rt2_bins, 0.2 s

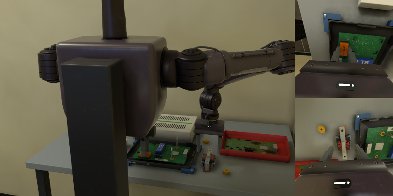R 354 -254 907, 0 0 -100, 1 100 0, 70. L 328 4 880, 0 0 -100, 100 0 0, 25. Base. Camera -855 -374 1503, 91 28 -30, 28 -96 -3

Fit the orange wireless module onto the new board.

0 128 128 128 128 128 128 93 128 129 124 128 128 128 218 128 128 128
